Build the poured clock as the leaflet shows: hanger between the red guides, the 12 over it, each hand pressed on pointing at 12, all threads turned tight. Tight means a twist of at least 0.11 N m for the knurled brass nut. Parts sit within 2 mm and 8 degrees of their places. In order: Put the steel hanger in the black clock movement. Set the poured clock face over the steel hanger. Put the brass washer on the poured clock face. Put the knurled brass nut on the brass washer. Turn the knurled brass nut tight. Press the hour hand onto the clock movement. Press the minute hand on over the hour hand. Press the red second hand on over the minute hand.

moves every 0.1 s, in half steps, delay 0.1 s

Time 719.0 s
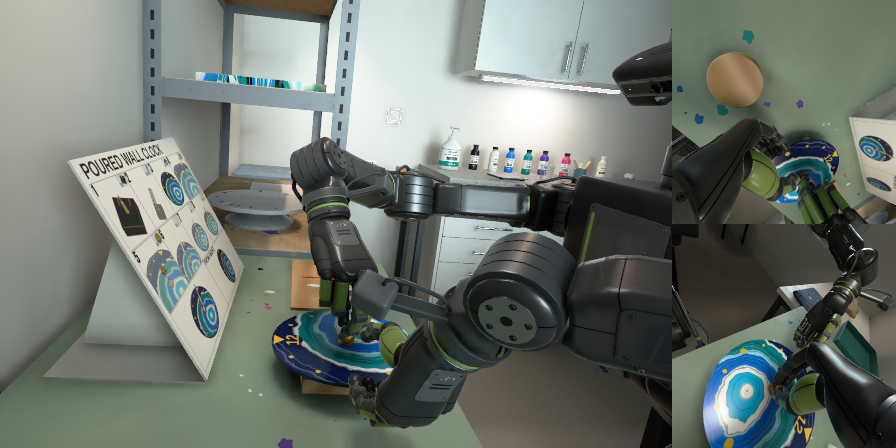C513 R513566391502600499557498418009t515535625i524558625m506559625r490540566l479539560e543533463 L515560361468524591509405529036t515477624i521428625m504426626r488424622l473420610e599518286

R501510504502532501500
R500506506502582501500
R502506506501602502500
R501506504500604500500
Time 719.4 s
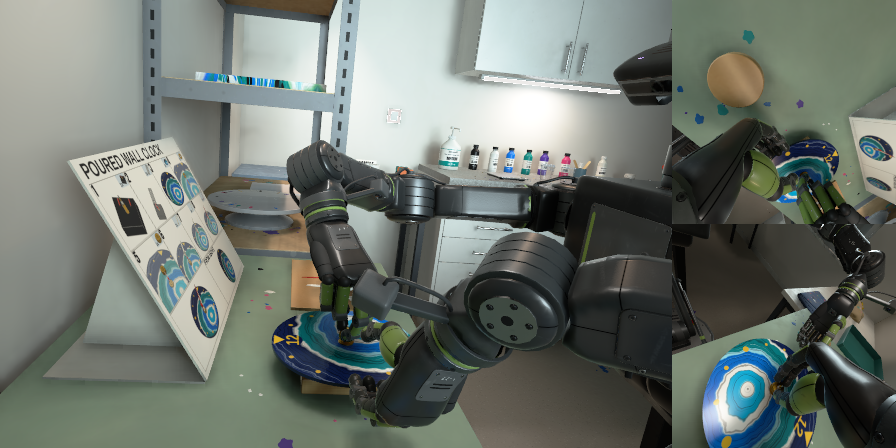C513 R513567391501600500528500404009t514536624i524559626m506560625r490540566l479539560e543536475 L516560362468525592509405529036t515477624i521428625m504426626r488424622l473420610e599518286

R501506502500600500500t502499500m501498500
R501504502498594501500
R501504502499590502500e504460522
R501506504501590502500m500498500
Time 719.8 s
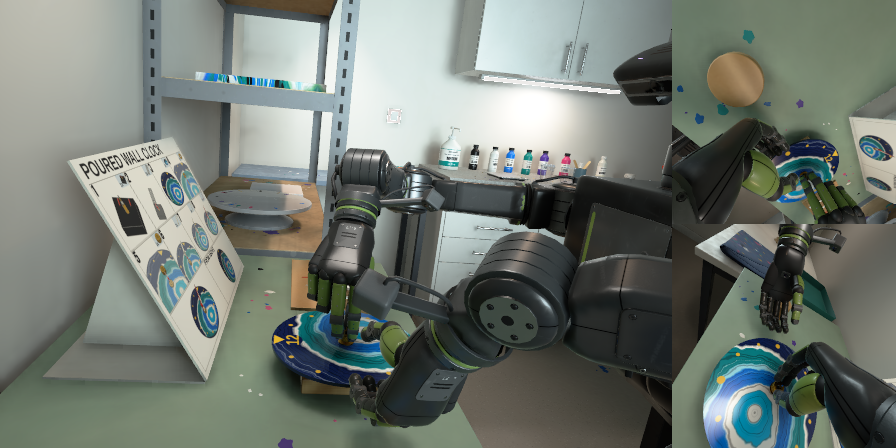C513 R513567391502600500460500408010t515535624i524559626m507559625r490540566l479539560e545530484 L516560361468524592509405529036t515477624i521428625m504426626r488424622l473420610e599518286

R501504504501594502500
R501504504500600500500
R501504504501608502500i499500499m499498499
R501504504501612502500
